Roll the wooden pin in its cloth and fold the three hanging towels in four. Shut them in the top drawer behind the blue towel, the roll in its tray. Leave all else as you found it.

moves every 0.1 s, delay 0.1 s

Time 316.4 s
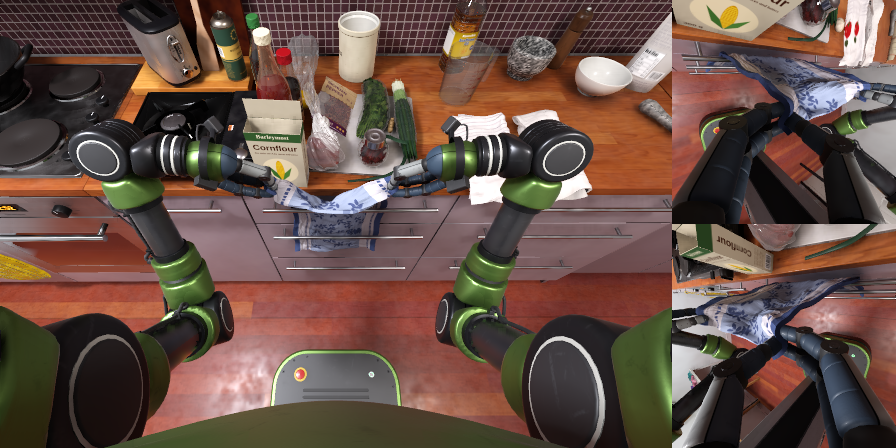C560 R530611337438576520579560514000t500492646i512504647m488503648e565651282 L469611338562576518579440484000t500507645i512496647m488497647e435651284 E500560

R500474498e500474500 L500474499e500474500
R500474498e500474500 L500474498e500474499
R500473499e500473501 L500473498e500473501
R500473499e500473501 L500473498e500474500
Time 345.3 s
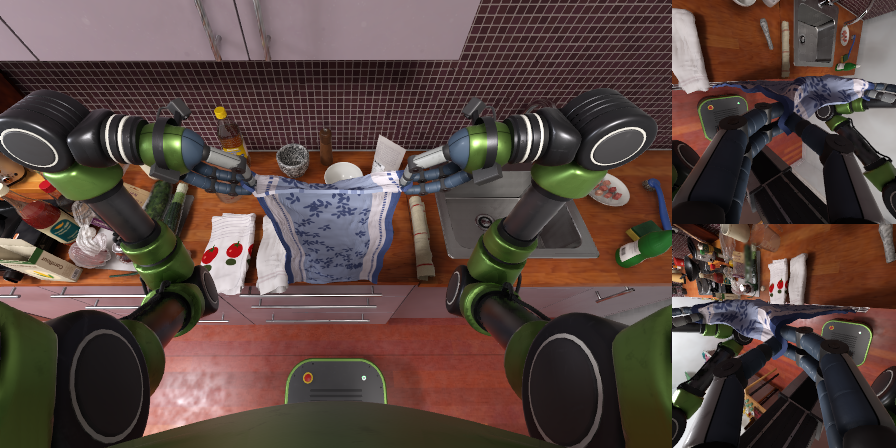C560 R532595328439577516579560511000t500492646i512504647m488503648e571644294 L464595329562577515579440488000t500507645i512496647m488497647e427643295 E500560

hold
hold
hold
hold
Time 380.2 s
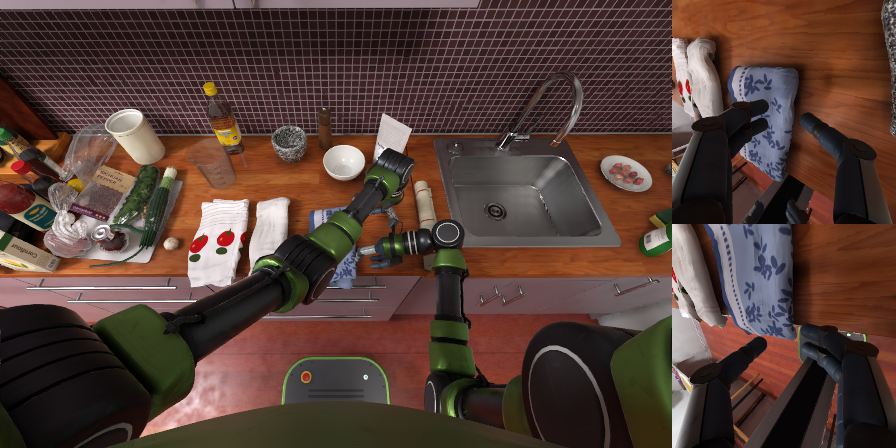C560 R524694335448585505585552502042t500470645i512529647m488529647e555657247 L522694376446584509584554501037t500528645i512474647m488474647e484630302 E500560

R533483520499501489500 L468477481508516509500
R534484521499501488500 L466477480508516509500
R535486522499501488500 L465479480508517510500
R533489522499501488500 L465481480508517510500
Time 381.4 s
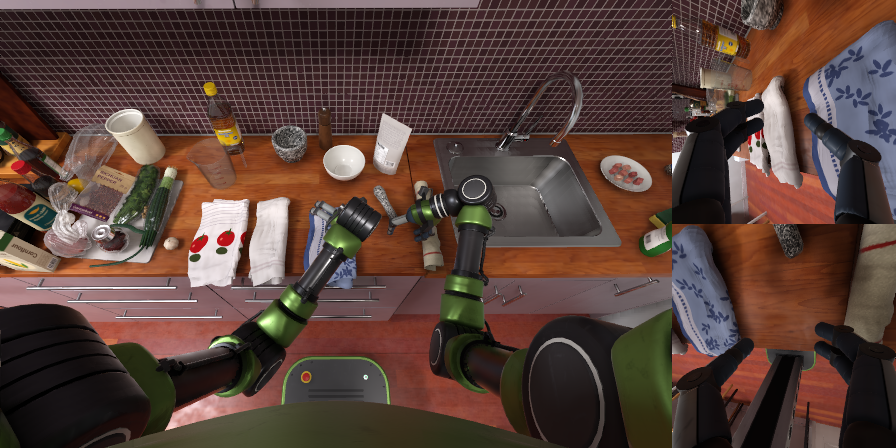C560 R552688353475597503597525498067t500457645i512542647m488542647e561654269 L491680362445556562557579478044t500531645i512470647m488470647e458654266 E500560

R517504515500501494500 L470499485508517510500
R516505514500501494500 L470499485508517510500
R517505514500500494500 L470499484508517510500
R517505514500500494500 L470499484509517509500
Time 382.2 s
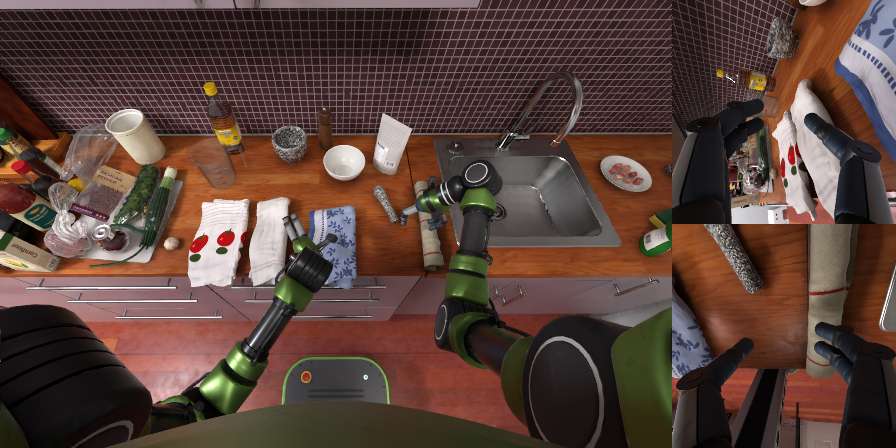C560 R564692364489599502599511497067t500457645i512542647m488542647e564651280 L472679354467531589528593478044t500531645i512470647m488470647e436656238 E500560

R517505515499501494500 L471499485508517510500
R517505515500501494500 L471499485509517509500
R517505514500500494500 L470499485509517509500
R517505514500500494500 L471498486509517509500
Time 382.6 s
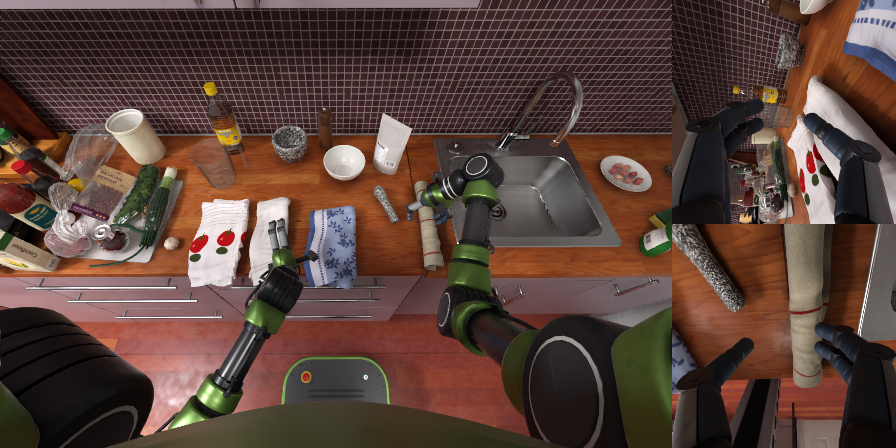C560 R571694369495600501600505496067t500457645i512542647m488542647e566649286 L463678350483520597514598483044t500531645i512470647m488470647e430651222 E500560

R515503512500500495500 L475498487507514508500
R512503509 L481499490506511507500
R507501506500500498500 L488499494
hold
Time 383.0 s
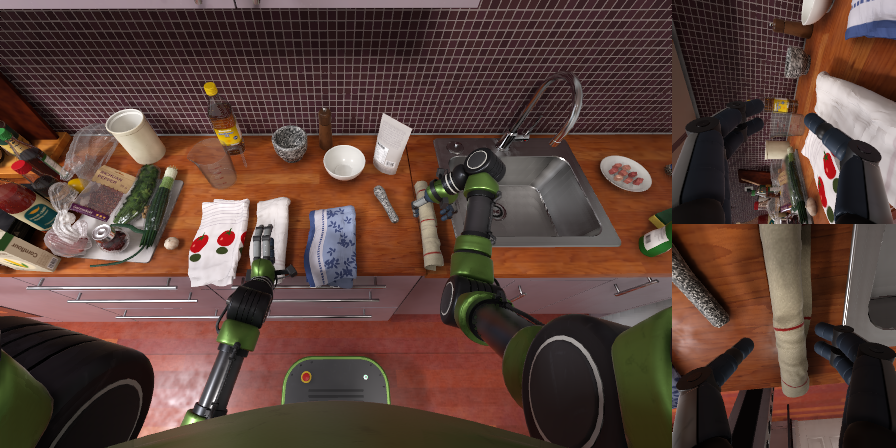C560 R576695374501600501600499496067t500457645i512542647m488542647e568646290 L454678346499510599502599490044t500532645i512470647m488470647e435646208 E500560

L498499498501501501500
R499499499
hold
hold
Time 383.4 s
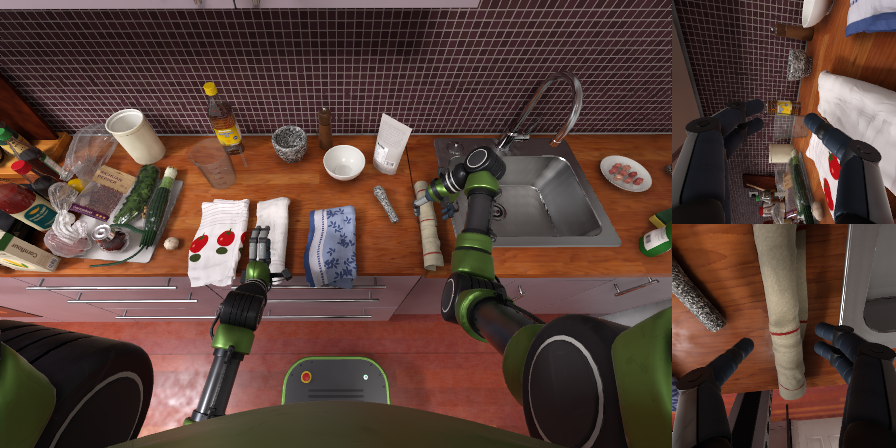C560 R577696374502600500600498496067t500457645i512542647m488542647e568646291 L453678345501508600500600492044t500532645i512470647m488470647e437646206 E500560

R500503499
R500507499
R500512499
R500515499
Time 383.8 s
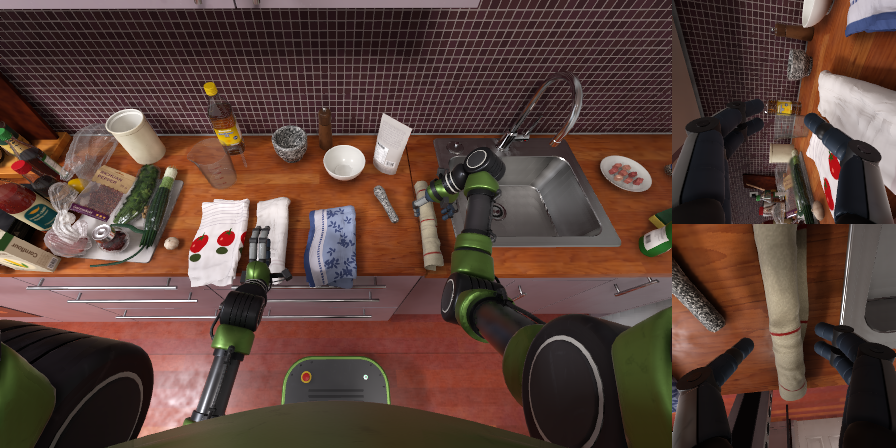C560 R577697374502600500600498496067t500457645i512542647m488542647e568646291 L453678345501508600500600492044t500532645i512470647m488470647e437646206 E500560

R500518499
R500519499500501500500
R501519499
R501518499
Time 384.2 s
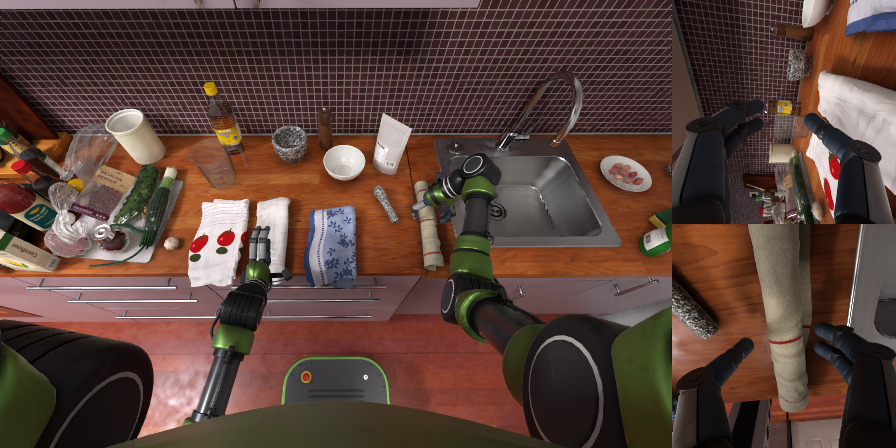C560 R577702374502600500600498495067t500457645i512542647m488542647e568646291 L453678345501508600500600492044t500532645i512470647m488470647e437646206 E500560

R500516499
R500512499
R500507499
hold
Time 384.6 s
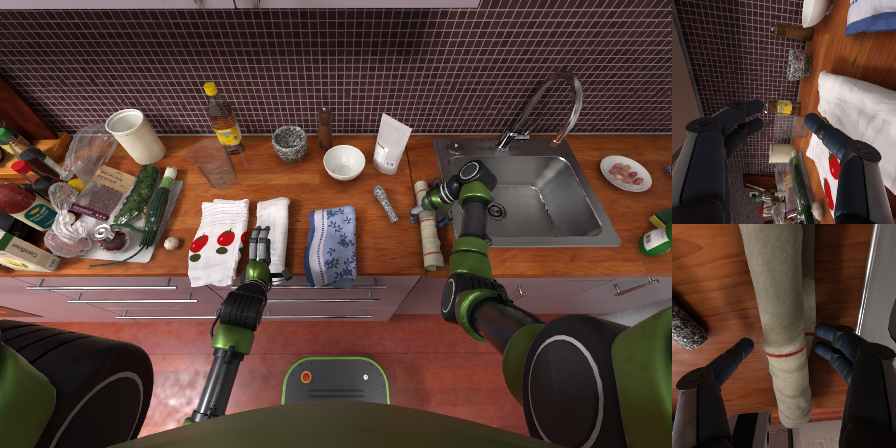C560 R577708374502600500600498495067t500457645i512542647m488542647e568646291 L453678345501508600500600492044t500532645i512470647m488470647e437646206 E500560

hold
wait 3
Rt500505500i500495500m500495500
hold
Rt500505500i500495500m500495500
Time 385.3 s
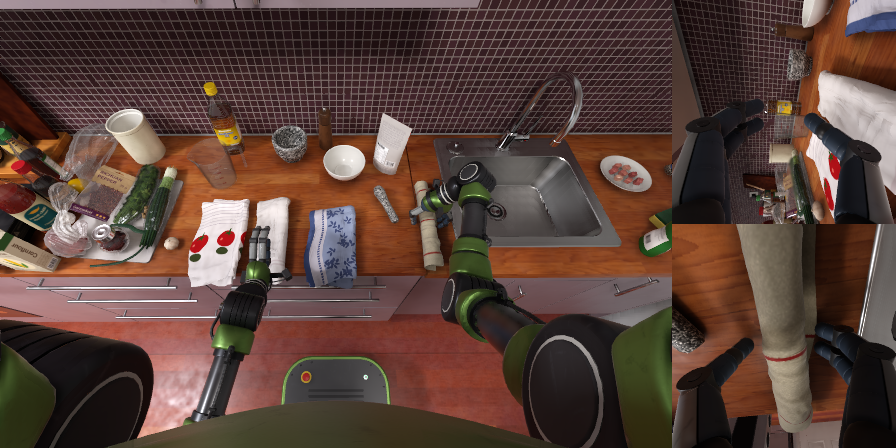C560 R577709374502600500600498495066t500458645i512541647m488541647e568646291 L453678345501508600500600492044t500532645i512470647m488470647e437646206 E500560

Rt500505500i500495500m500495500
Rt500505500i500495500m500495500
Rt500505500i500495500m500495500
Rt500505500i500495500m500495500
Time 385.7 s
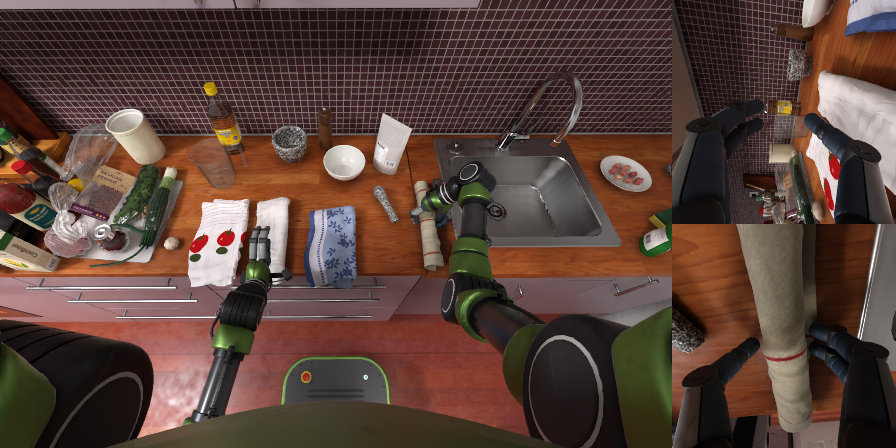C560 R577709374502600500600498495053t500465645i512534647m488535647e568646291 L453678345501508600500600492044t500532645i512470647m488470647e437646206 E500560

Rt500505500i500495500m500495500
Rt500505500i500495500m500495500
Rt500505500i500495500m500495500
Rt500505500i500495500m500495500
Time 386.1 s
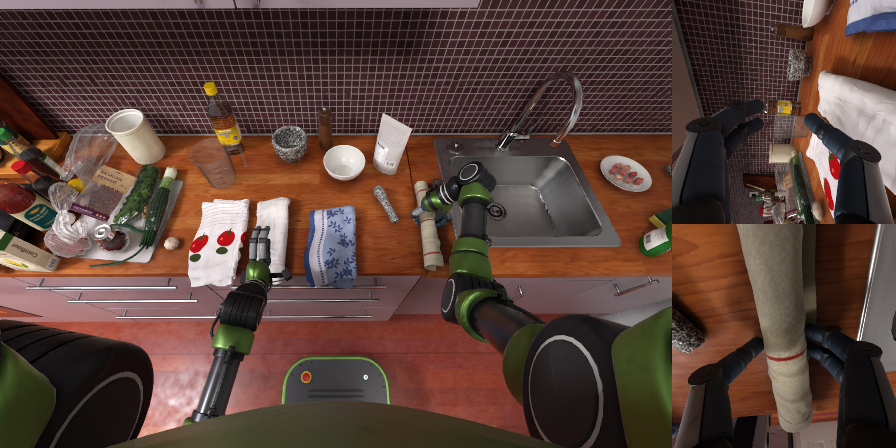C560 R577709374502600500600498495041t500471645i512529647m488529647e568646291 L453678345501508600500600492044t500532645i512470647m488470647e437646206 E500560

Rt500505500i500495500m500495500
Rt500505500i500495500m500495500
Rt500505500i500494500m500494500
Rt500501500
Rt500501499i500493499m500498499
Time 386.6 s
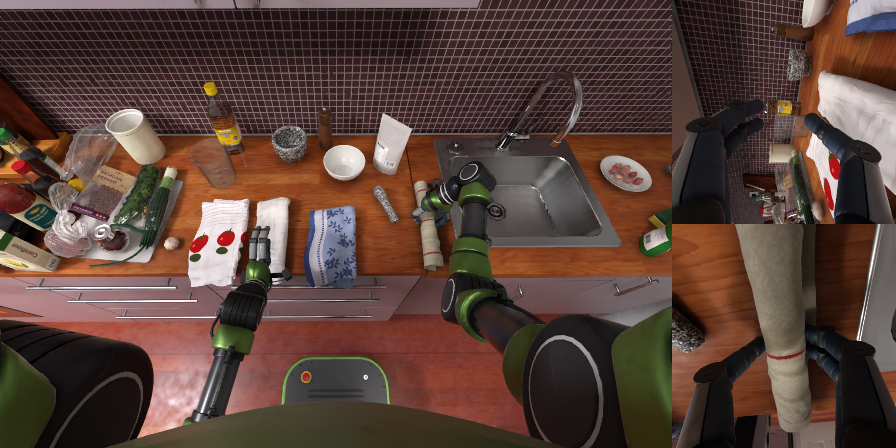C560 R577709374502600500600498495035t500473646i512525648m488526648e568646291 L453678345501508600500600492044t500532645i512470647m488470647e437646206 E500560

Ri500492499
hold
Rt500507498i500495498m500495499
Rt500515496i500489496m500489497
Rt500522492i500482494m500483495
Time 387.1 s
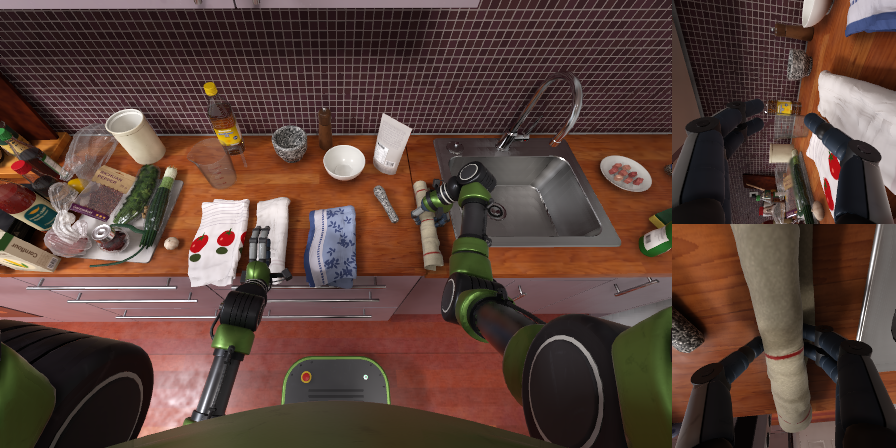C560 R577709374502600500600498495034t500472646i512523647m488524647e568646291 L453678345501508600500600492044t500532645i512470647m488470647e437646206 E500560

Rt500524491i500481493m500482494
hold
hold
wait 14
R500495499
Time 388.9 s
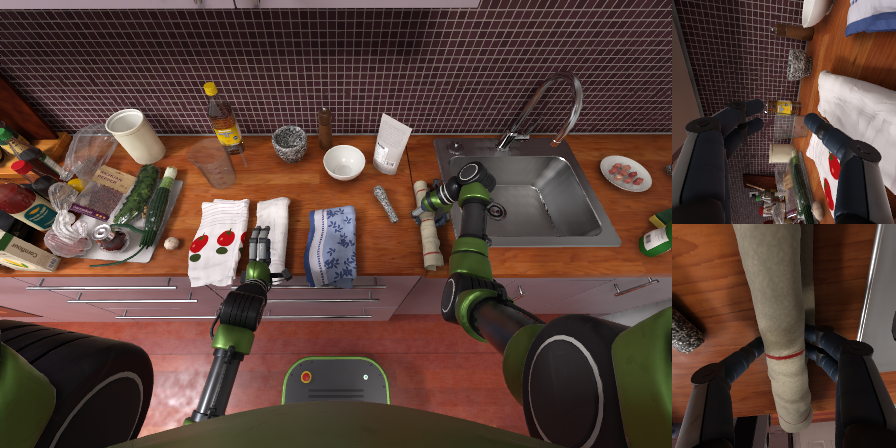C560 R577709374502600500600498495033t500474645i512523647m488525647e568646291 L453678345501508600500600492044t500532645i512470647m488470647e437646206 E500560

R500490499
R499483499
R498478499
R498474498
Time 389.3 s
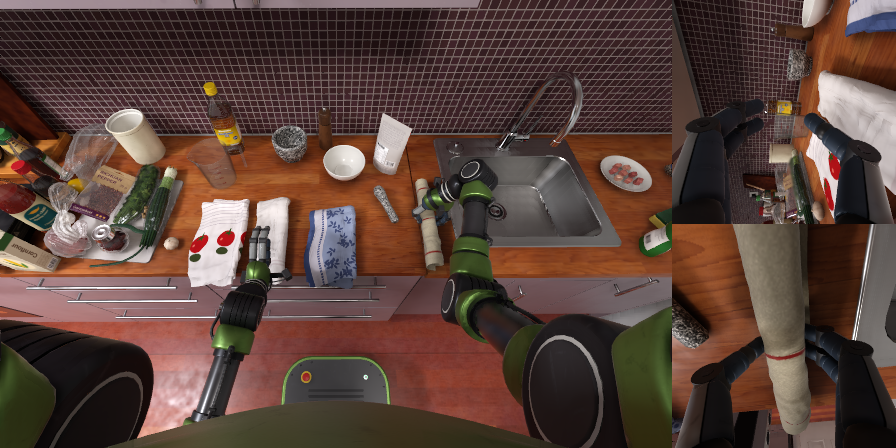C560 R577706374502600500600498495033t500474645i512523647m488525647e568646291 L453678345501508600500600492044t500532645i512470647m488470647e437646206 E500560

R497473497
R496473496
R493474495
R486474491500499499500
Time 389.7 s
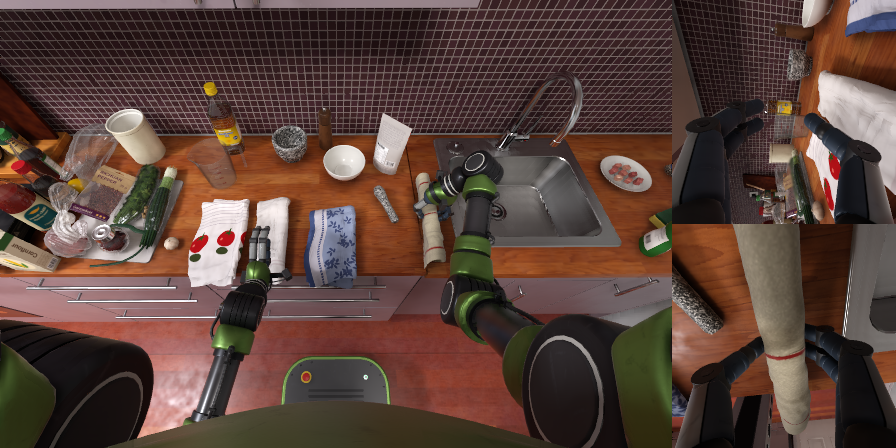C560 R576697374502600500600498495033t500474645i512523647m488525647e568646290 L453678345501508600500600492044t500532645i512470647m488470647e437646206 E500560

R479473487500498498500
R474474482
R471475480500498498500
R469478479501498498500
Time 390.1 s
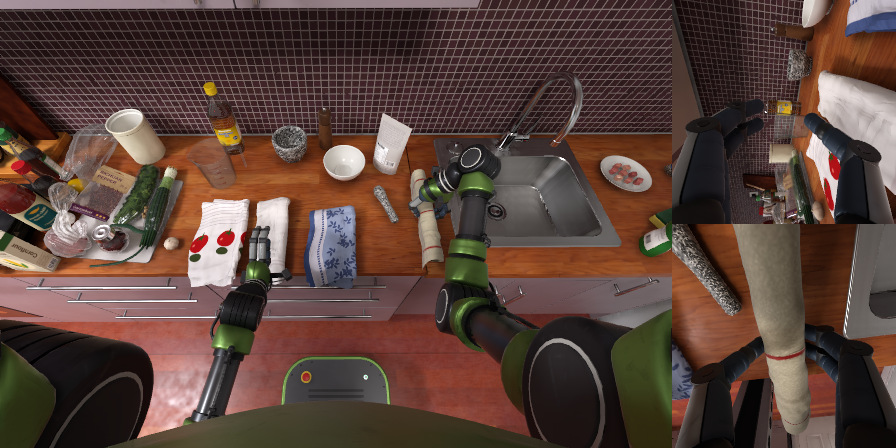C560 R569689370504600501600496497033t500474645i512523647m488525647e565648287 L453678345501508600500600492044t500532645i512470647m488470647e437646206 E500560

R468479478501498498500
R467481478501499498500
R466483477500499498500
R465486476
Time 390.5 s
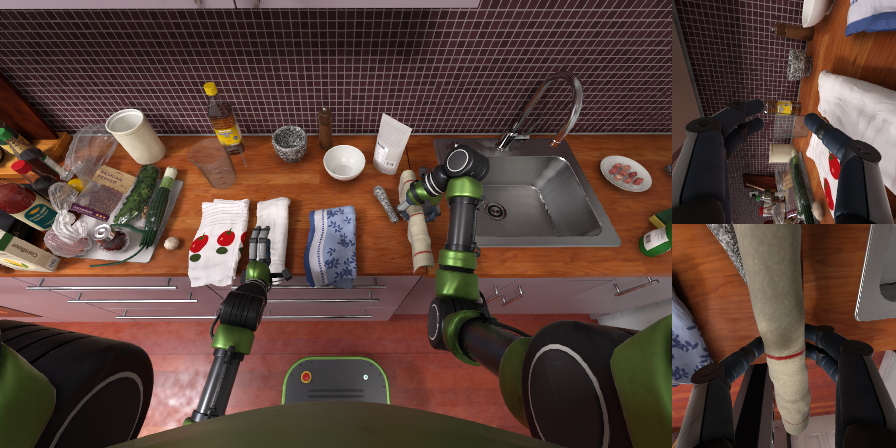C560 R557681362507600502600493498033t500474645i512523647m488525647e560652280 L453678345501508600500600492044t500532645i512470647m488470647e437646206 E500560

R464488475
R463490474
R464491475
R469493478
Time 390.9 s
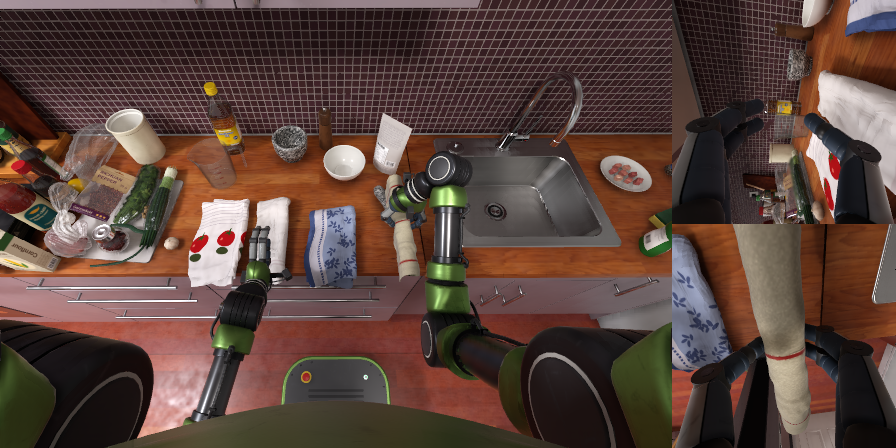C560 R546678355508600502600492499033t500474645i512523647m488525647e557653275 L453678345501508600500600492044t500532645i512470647m488470647e437646206 E500560

R476495483
R485497489
hold
hold
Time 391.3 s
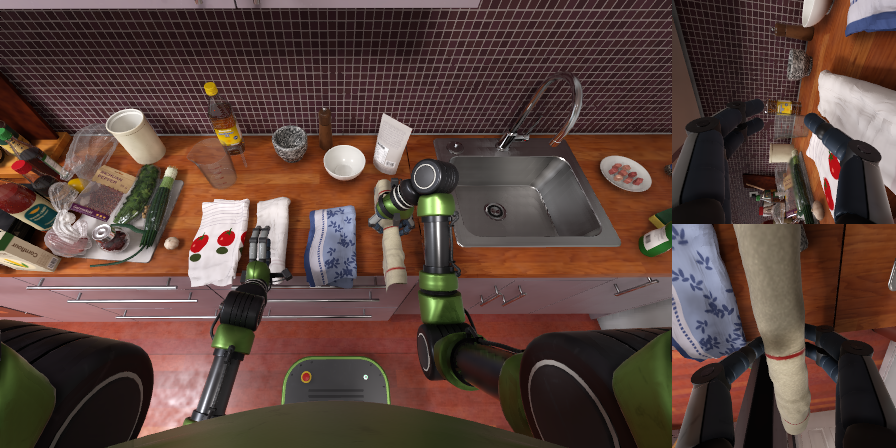C560 R539677350507600502600493499033t500474645i512523647m488525647e555654270 L453678345501508600500600492044t500532645i512470647m488470647e437646207 E500560

hold
hold
hold
hold
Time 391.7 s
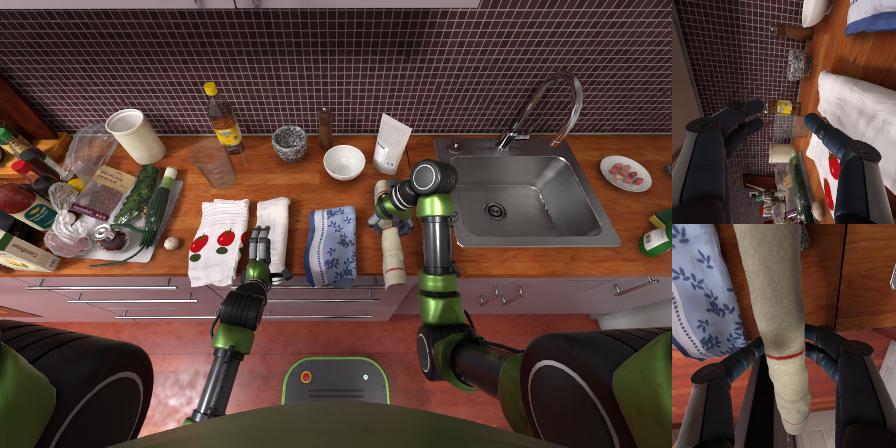C560 R538677350507600501600493499033t500474645i512523647m488525647e555655270 L453678345501508600500600492044t500532645i512470647m488470647e437646207 E500560

hold
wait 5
B499501500
B498502500
B497502500
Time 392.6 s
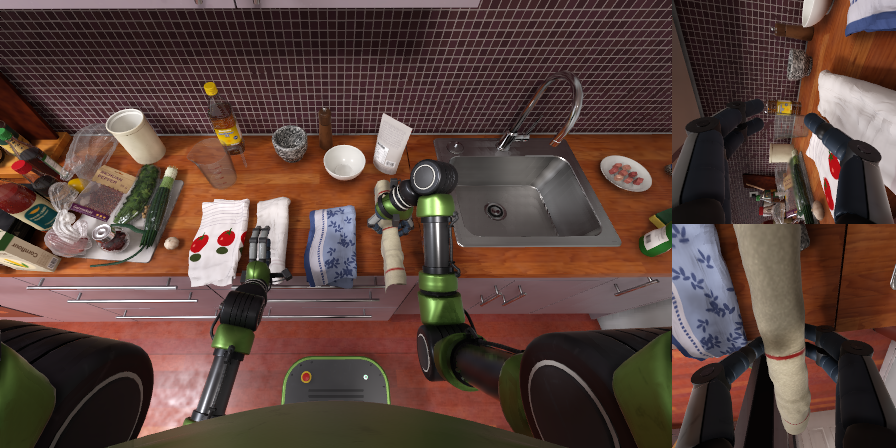C560 R538677350507600501600493499033t500474645i512523647m488525647e555655270 L453678345501508600500600492044t500532645i512470647m488470647e437646206 E500560

B496503500
B495504500
B494505500
B493505500
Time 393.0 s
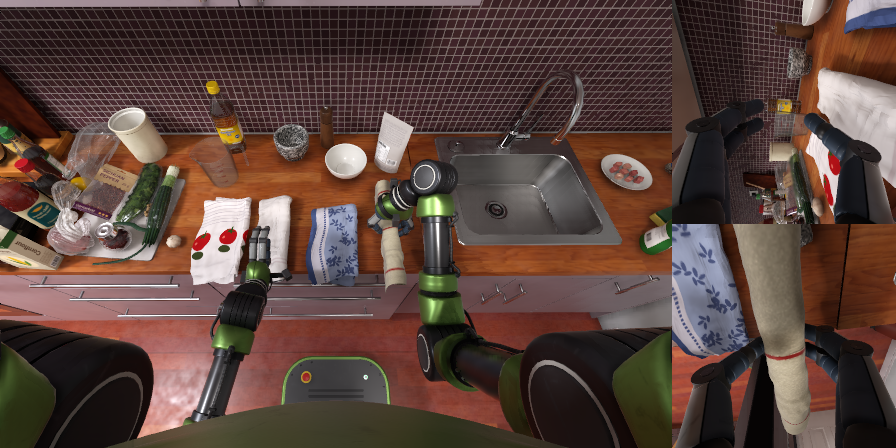C560 R538677350507600501600493499033t500474645i512523647m488525647e555655270 L453678345501508600500600492044t500532645i512470647m488470647e437646207 E500560

B492506500
B492506500
B492507500
B492506500
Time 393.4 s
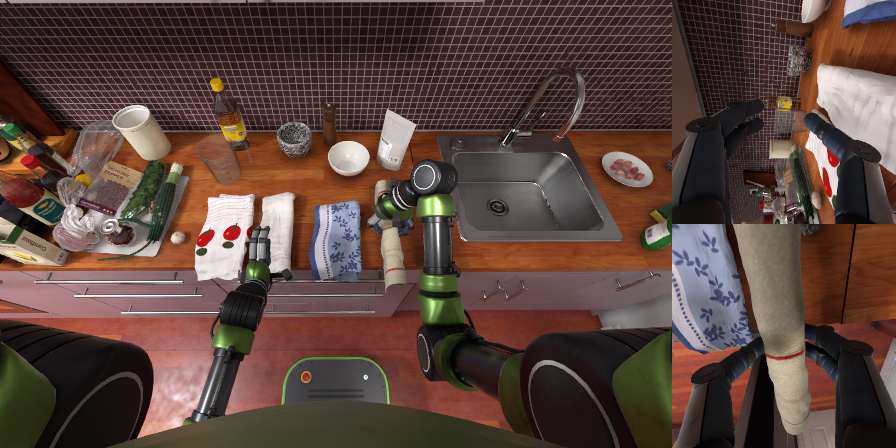C560 R538677350507600501600493499033t500474645i512523647m488525647e555655270 L453678345501508600500600492044t500532645i512470647m488470647e437646207 E500560

B492506499
B493506499
B493506500
B494505500
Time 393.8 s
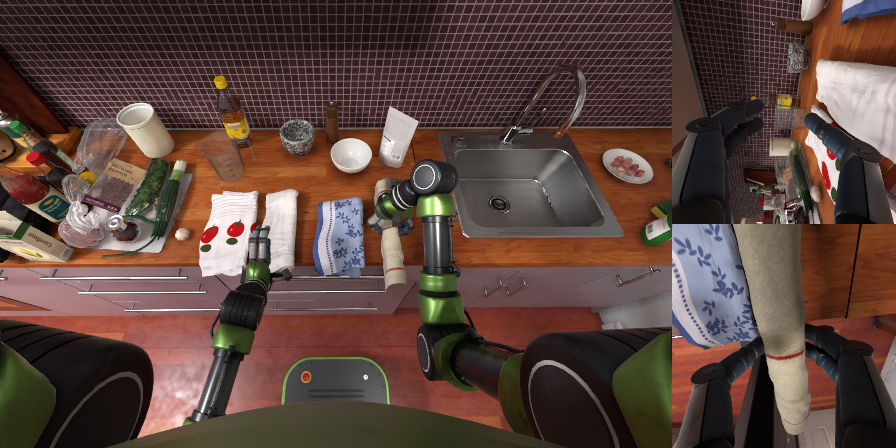C560 R538677350507600501600493499033t500474645i512523647m488525647e555655270 L453678345501508600500600492044t500532645i512470647m488470647e437646207 E500560

B495504500
B496504500
B496503500
hold
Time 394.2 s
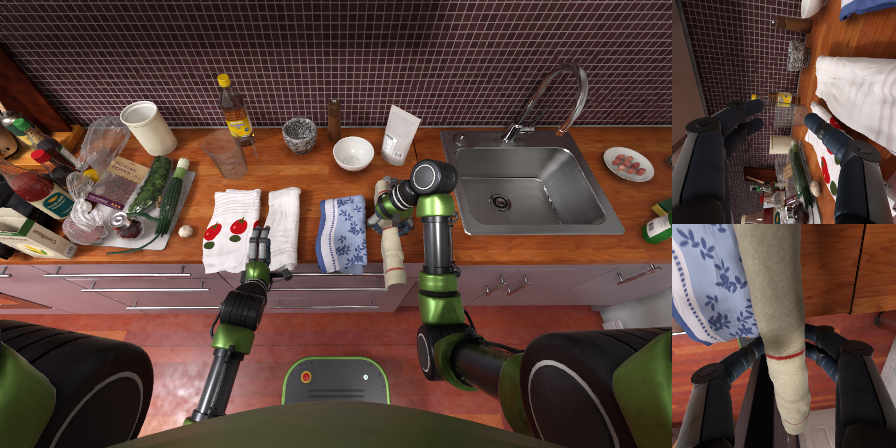C560 R538677350507600501600493499033t500474645i512523647m488525647e555655270 L453678345501508600500600492044t500532645i512470647m488470647e437646207 E500560

B499501500
hold
B498501500
B497502500
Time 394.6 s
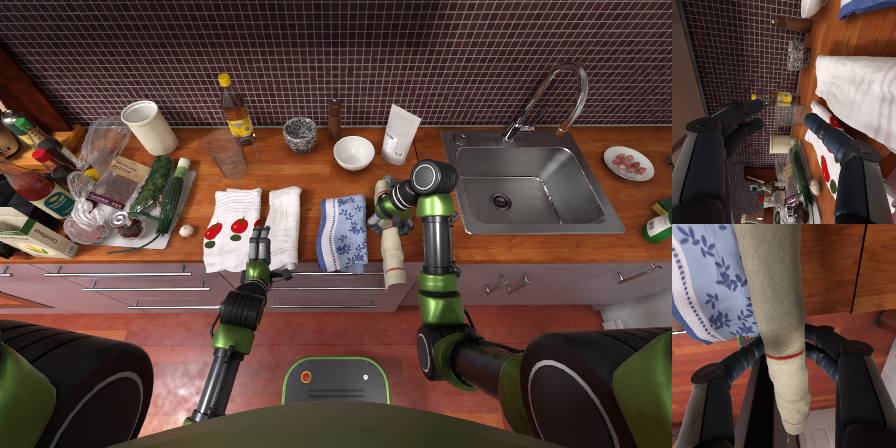C560 R538677350507600501600493499033t500474645i512523647m488525647e555655270 L453678345501508600500600492044t500532645i512470647m488470647e437646207 E500560

B496503500
L499499498 B495504500
B494504500
B494505500
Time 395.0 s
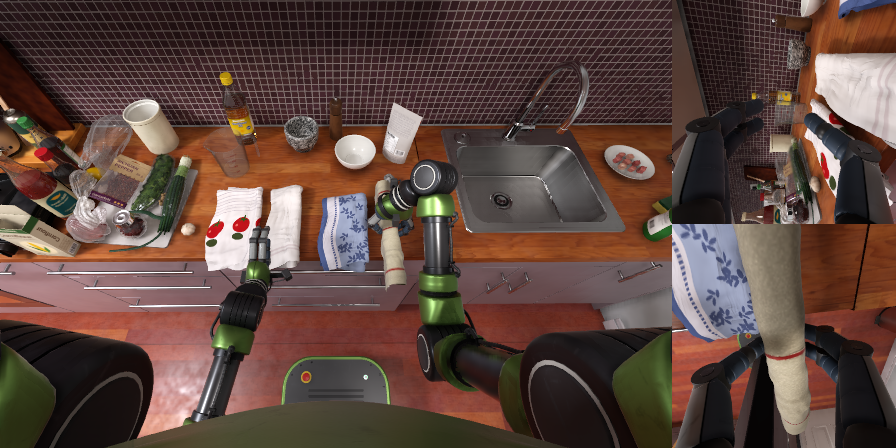C560 R538677350507600501600493499033t500474645i512523647m488525647e555655270 L453678345501508600500600492044t500532645i512470647m488470647e437646207 E500560

B493506500
B492506500
B492506500
B492506500
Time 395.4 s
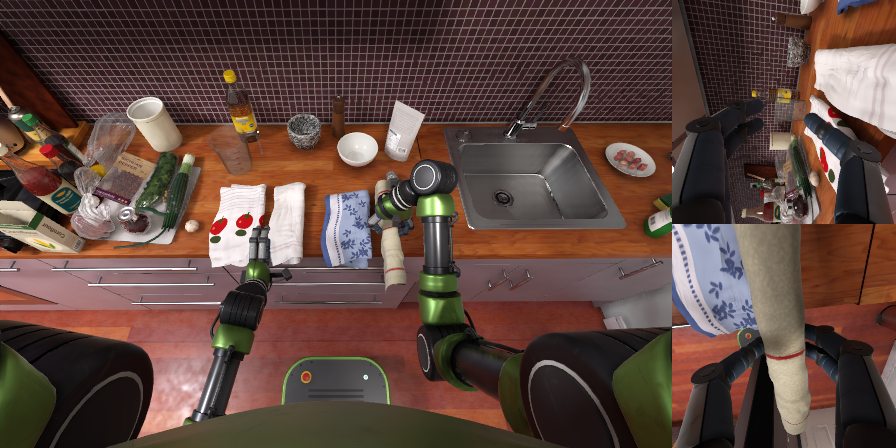C560 R538677350507600501600493499033t500474645i512523647m488525647e555655270 L453678345501508600500600492044t500532645i512470647m488470647e437646207 E500560

B492506500
B493506500
B493506499
B494505499
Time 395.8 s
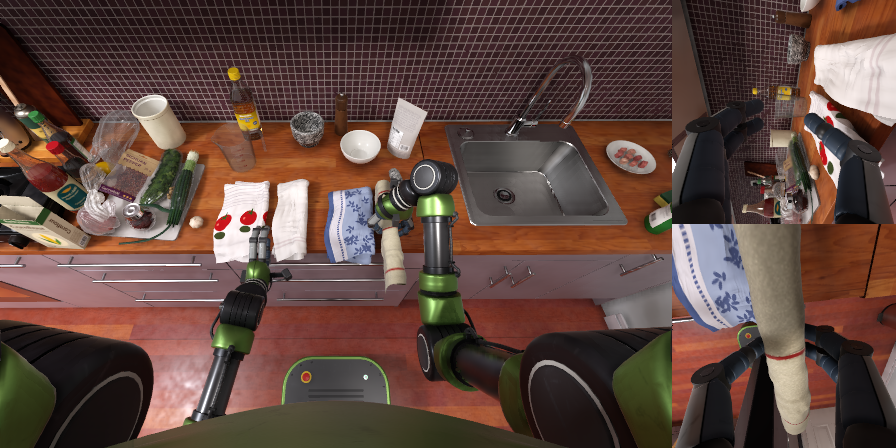C560 R538677350507600501600493499033t500474645i512523647m488525647e555655271 L453678346501508600500600492044t500532645i512470647m488470647e437646207 E500560

B495504500
B496504500
B496503500
hold
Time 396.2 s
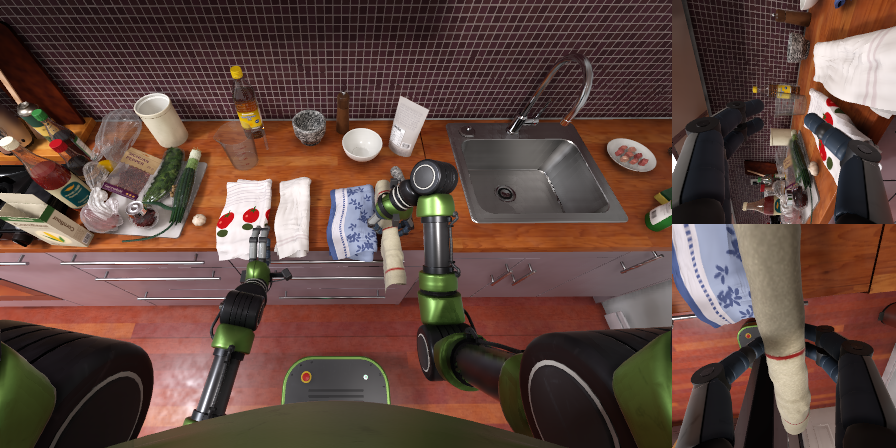C560 R538677350507600501600493499033t500474645i512523647m488525647e555655270 L453678345501508600500600492044t500532645i512470647m488470647e437646207 E500560

B499501500
hold
B498501500
B497502500
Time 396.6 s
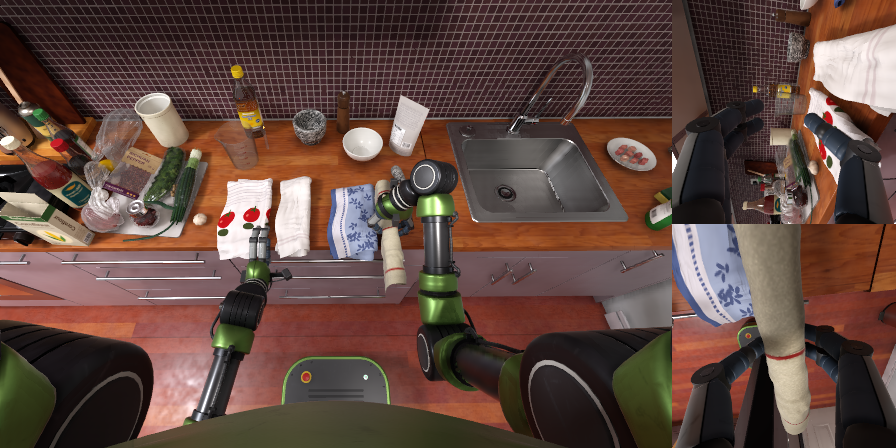C560 R538677350507600501600493499033t500474645i512523647m488525647e555655270 L453678345501508600500600492044t500532645i512470647m488470647e437646207 E500560

R500498498 B496503500
B495504500
B494505500
B493506500
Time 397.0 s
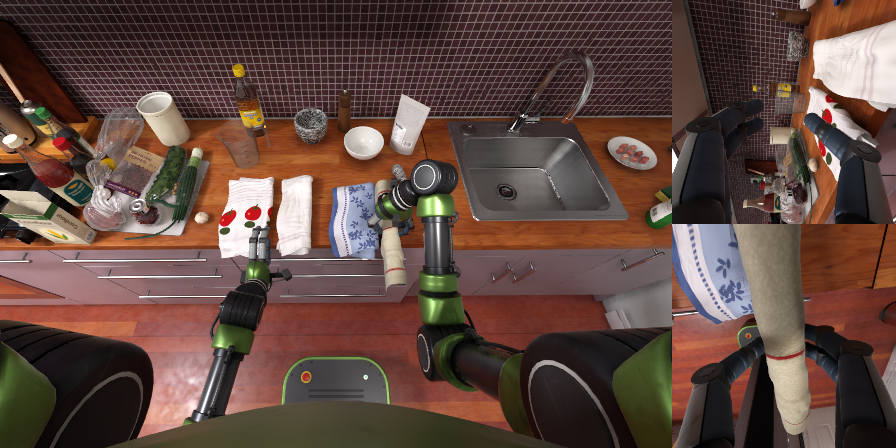C560 R538677350507600501600493499033t500474645i512523647m488525647e555655270 L453678345501508600500600492044t500532645i512470647m488470647e437646207 E500560

B493506500
B492506500
B492506500
B492506500
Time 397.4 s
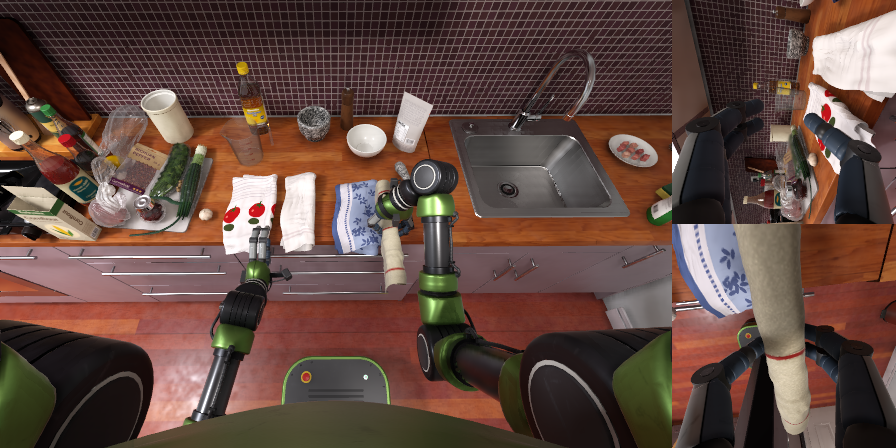C560 R538677350507600501600493499033t500474645i512523647m488525647e555655270 L453678345501508600500600492044t500532645i512470647m488470647e437646207 E500560

B493506500
B493506500
B493505500
B494505500
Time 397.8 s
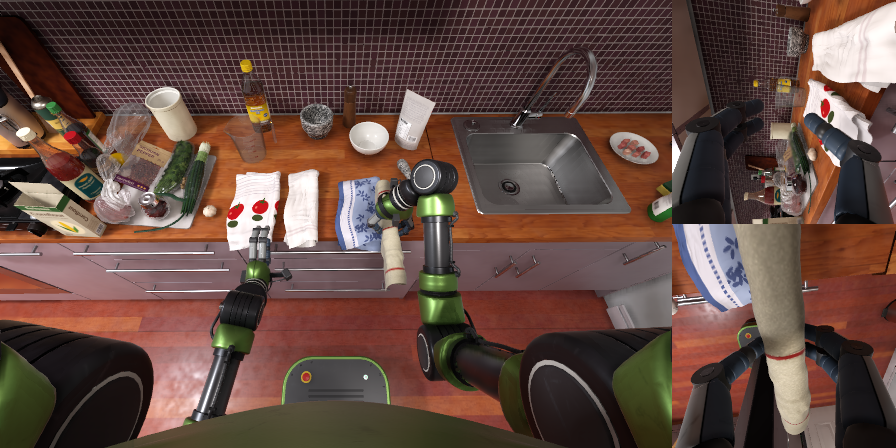C560 R538677350507600501600493499033t500474645i512523647m488525647e555655270 L453678345501508600500600492044t500532645i512470647m488470647e437646207 E500560

B495504500
B496503499
hold
B499501500
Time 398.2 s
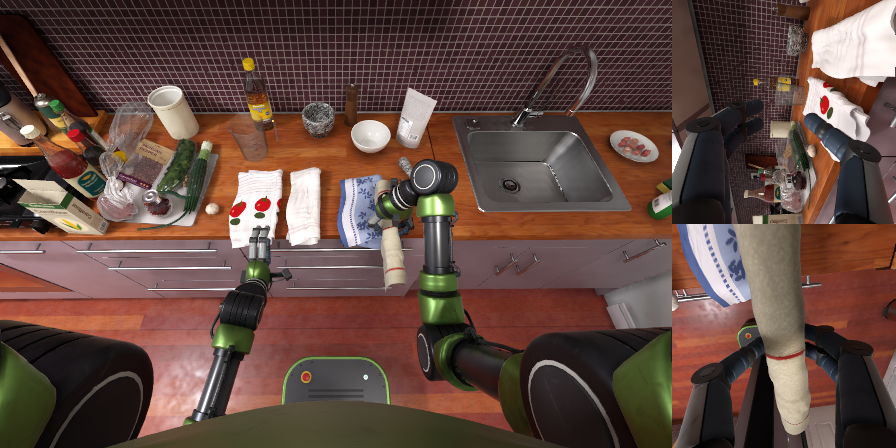C560 R539677350507600501600493499033t500474645i512523647m488525647e555655270 L453678346501508600500600492044t500532645i512470647m488470647e437646207 E500560

hold
B499501500
B498502500
B496503500
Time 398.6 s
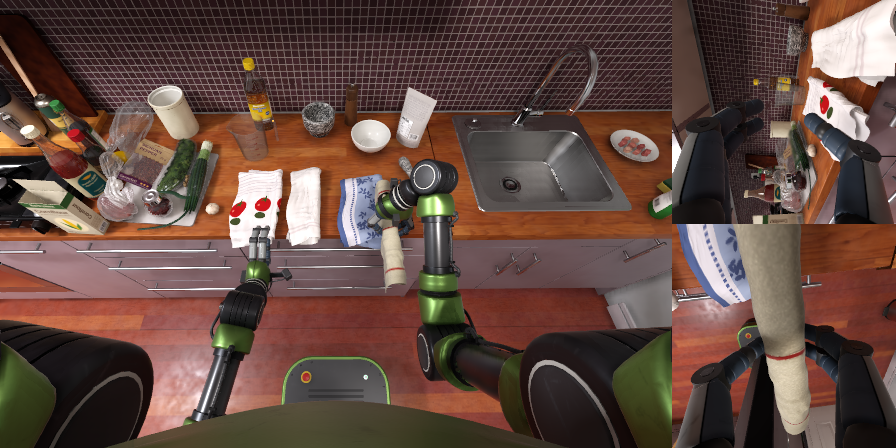C560 R538677350507600501600493499033t500474645i512523647m488525647e555655270 L453678345501509600500600491044t500532645i512470647m488470647e437646207 E500560

B495504500
B494505500
B493505500
B493505500
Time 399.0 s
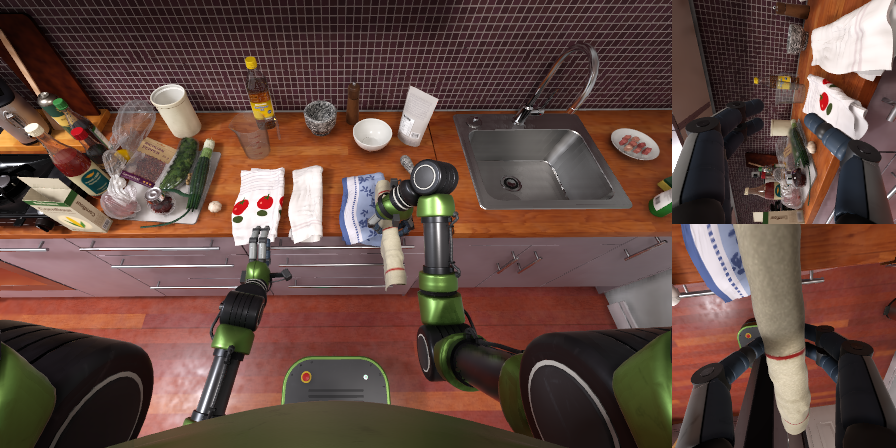C560 R538677350507600501600493499033t500474645i512523647m488525647e555655270 L453678345501508600500600492044t500532645i512470647m488470647e437646207 E500560

B493506500
B492506500
B492506500
B492506500
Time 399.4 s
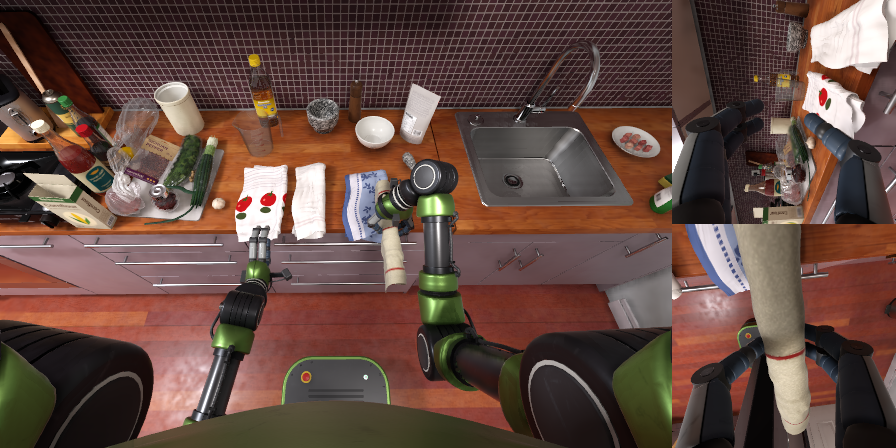C560 R538677350507600501600493499033t500474645i512523647m488525647e555655270 L453678345501508600500600492044t500532645i512470647m488470647e437646207 E500560

B493506499
B493506499
B493506500
B494505500
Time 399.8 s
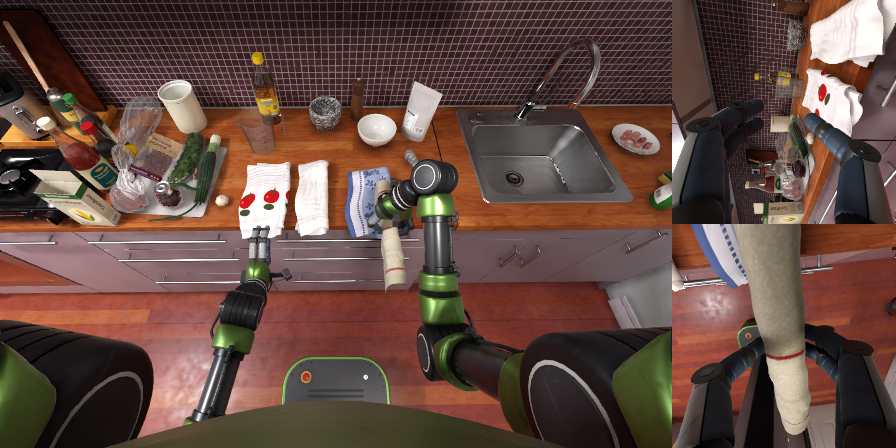C560 R538677350507600501600493499033t500474645i512523647m488525647e555655270 L453678346501508600500600492044t500532645i512470647m488470647e437646207 E500560

B496503500
B497503500
B497502500
hold
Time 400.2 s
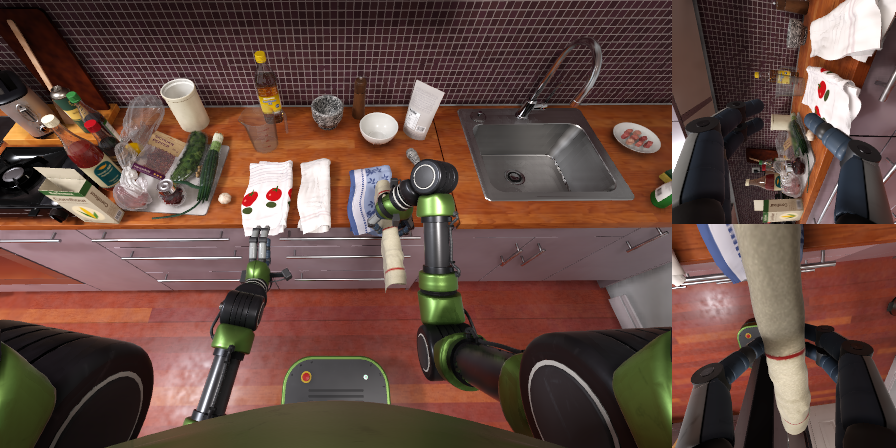C560 R538677350507600501600493499033t500474645i512523647m488525647e555655270 L453678346501508600500600492044t500532645i512470647m488470647e437646207 E500560

B499501500
B498502500
B495503500
B494504500
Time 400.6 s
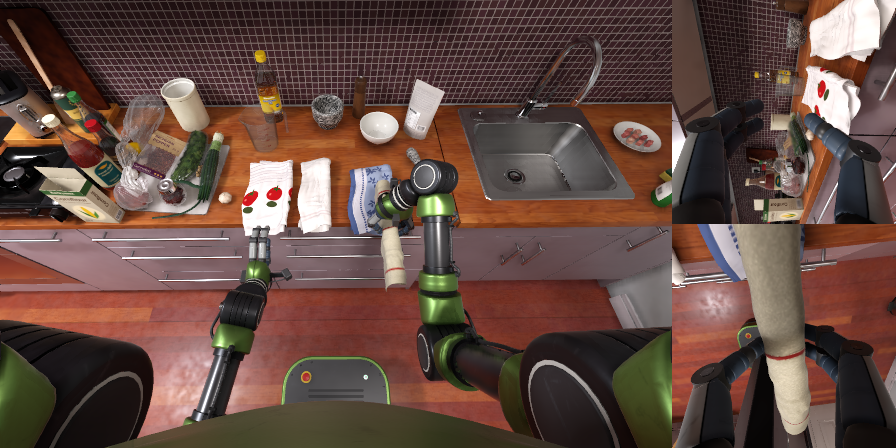C560 R538677350507600501600493499033t500474645i512523647m488525647e555655270 L453678345501509600500600491044t500532645i512470647m488470647e437646207 E500560

B494505500
hold
B499501500
B500501500
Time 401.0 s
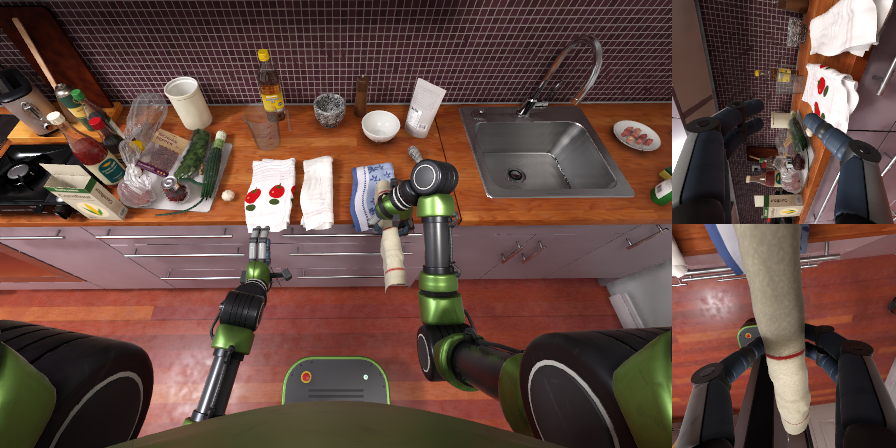C560 R539677350507600502600493499033t500474645i512523647m488525647e555655271 L453678346501508600500600492044t500532645i512470647m488470647e438646208 E500560

B500503500
B499504500
B499506500
B499507500
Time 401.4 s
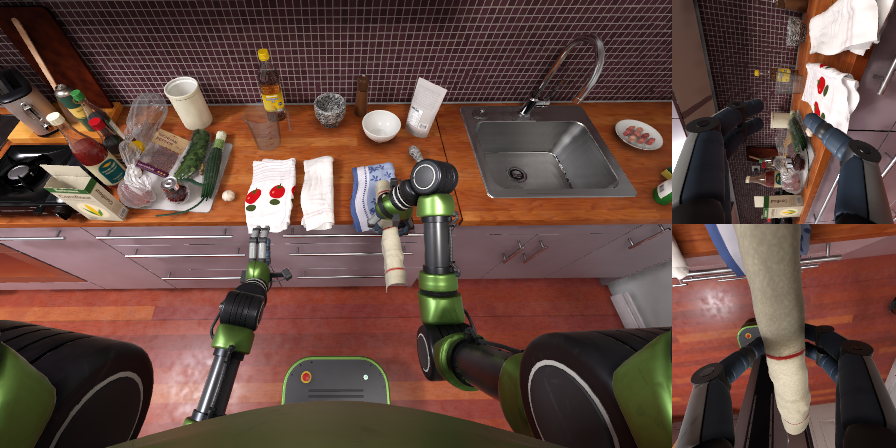C560 R538677350507600501600493499033t500474645i512523647m488525647e554654269 L453678345501509600500600491044t500532645i512470647m488470647e437646206 E500560

B498509500
B498509500
B498510500
B498510500
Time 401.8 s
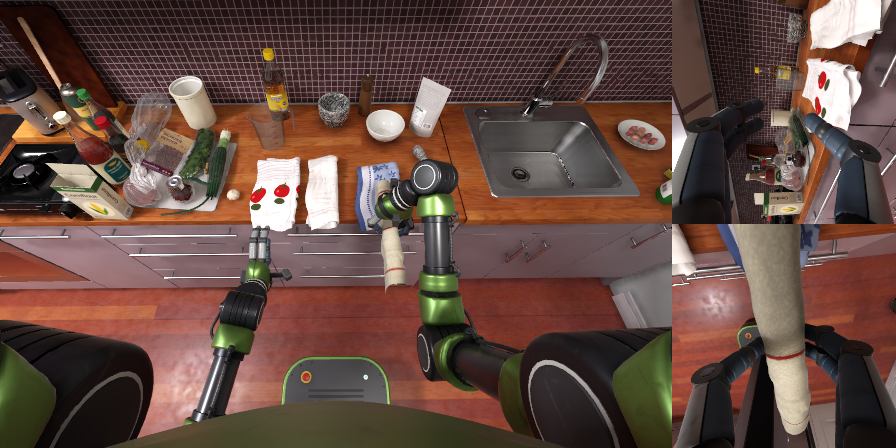C560 R539677350507600501600493499033t500474645i512523647m488525647e555655270 L453678346501508600500600492044t500532645i512470647m488470647e438646207 E500560

B498510500
B499509500
B499509500
B498508500
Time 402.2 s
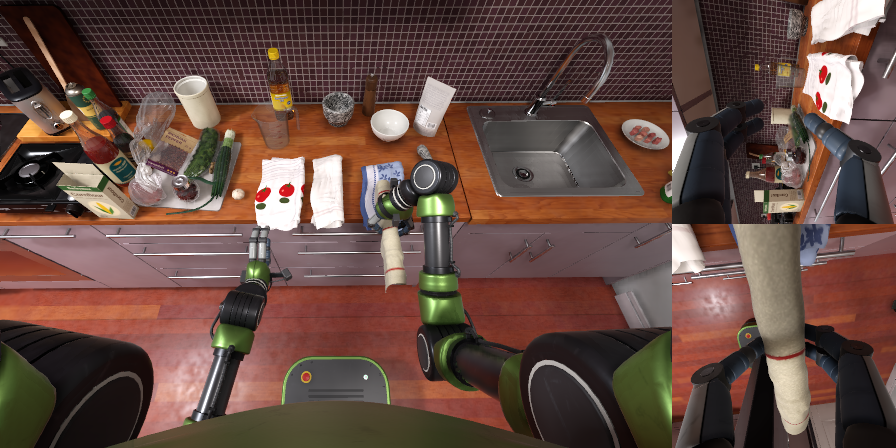C560 R539677350507600501600493499033t500474645i512523647m488525647e555655270 L453678345501508600500600492044t500532645i512470647m488470647e438646207 E500560

B498508500
B499507500
B499505500
B499503500
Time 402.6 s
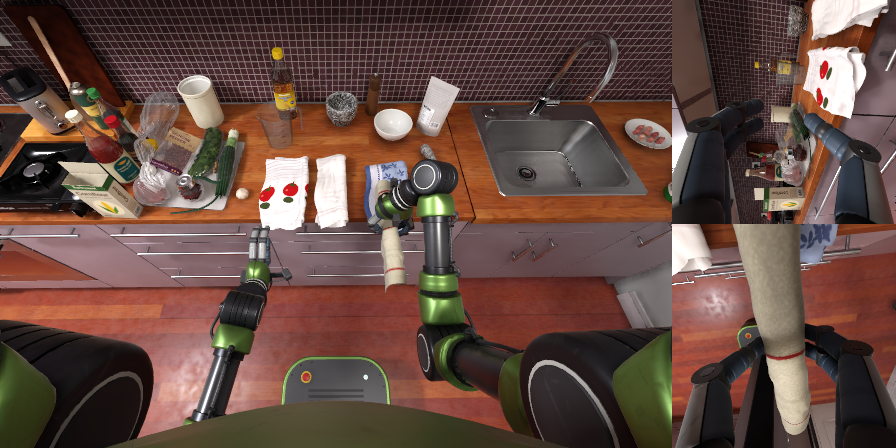C560 R539677350507600501600493499033t500474645i512523647m488525647e555655270 L453678345501508600500600492044t500532645i512470647m488470647e437646207 E500560

hold
hold
B500501500
B500503500
